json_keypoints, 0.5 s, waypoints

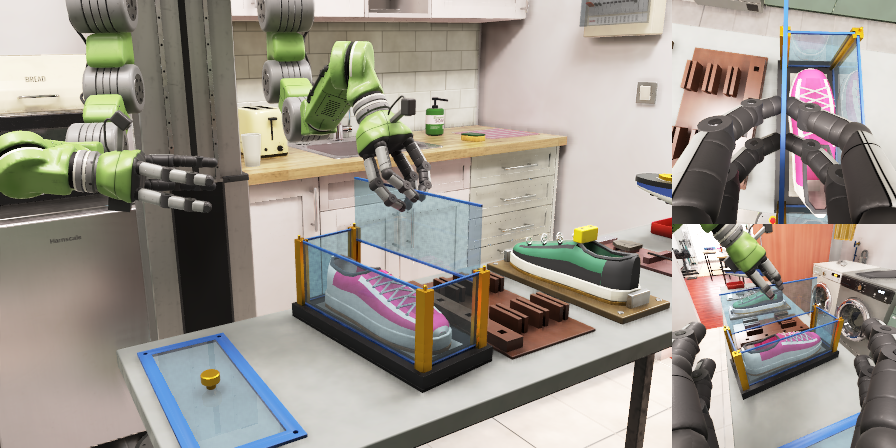R 560 -160 272, 34 93 -15, 94 -35 0, 126, tips 19 -74 147, 18 74 147, -18 74 147, -18 -74 147. L 644 146 225, 57 7 -82, 13 -99 0, 0, tips 18 6 146, 18 -7 146, -18 -7 146, -18 6 146. Base. Camera 1422 -411 448, -85 46 -27, 48 88 -2
{"right": {"points": [518.4, -271.4, 290.5, 491.1, -134.9, 271.8, 628.1, -185.6, 272.4], "thumb": [18.7, -73.8, 146.6], "index": [18.4, 74.0, 146.8], "middle": [-18.4, 74.2, 147.0], "ring": [-18.4, -74.2, 146.9]}, "left": {"points": [575.7, 137.2, 323.3, 644.9, 136.2, 224.8, 642.4, 156.1, 224.8], "thumb": [18.3, 5.7, 145.6], "index": [18.4, -7.1, 146.4], "middle": [-18.4, -7.2, 145.5], "ring": [-18.4, 5.8, 145.6]}, "base": [0.0, 0.0, 0.000]}

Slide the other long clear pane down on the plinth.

{"right": {"points": [518.4, -271.8, 290.4, 491.1, -135.2, 271.8, 628.1, -185.9, 272.4], "thumb": [18.7, -74.3, 146.8], "index": [18.4, 73.8, 147.0], "ring": [-18.4, -74.2, 147.1]}, "left": {"points": [575.4, 136.6, 248.4, 645.0, 135.6, 150.1, 642.5, 155.4, 150.2], "thumb": [18.3, -23.7, 125.3], "index": [18.4, 35.3, 113.0], "middle": [-18.4, 32.7, 114.8], "ring": [-18.4, -31.2, 118.6]}, "base": [-0.2, 0.1, 0.000]}
